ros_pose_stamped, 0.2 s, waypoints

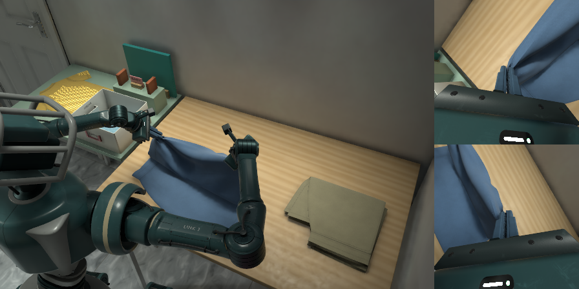R 444 -428 1023, 61 25 -75, 73 -55 41, 3. L 574 -84 939, 45 -41 -79, -89 -25 -38, 4. Base. Camera -452 -637 1958, 69 21 -69, 24 -97 -6
right_pose: {position: {x: 0.4435, y: -0.4280, z: 1.0233}, orientation: {x: 0.806, y: 0.474, z: 0.351, w: 0.049}}
right_gripper: {position: 0.0035}
left_pose: {position: {x: 0.5736, y: -0.0844, z: 0.9385}, orientation: {x: 0.720, y: -0.614, z: 0.323, w: 0.011}}
left_gripper: {position: 0.0043}
base: {forward: 0.0000, left: 0.0000, turn_left: 0.000}

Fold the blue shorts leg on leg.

right_pose: {position: {x: 0.4625, y: -0.4340, z: 1.0382}, orientation: {x: 0.837, y: 0.412, z: 0.359, w: 0.040}}
right_gripper: {position: 0.0000}
left_pose: {position: {x: 0.5851, y: -0.0867, z: 0.9474}, orientation: {x: 0.768, y: -0.549, z: 0.329, w: 0.017}}
left_gripper: {position: 0.0000}
base: {forward: 0.0000, left: -0.0001, turn_left: 0.000}
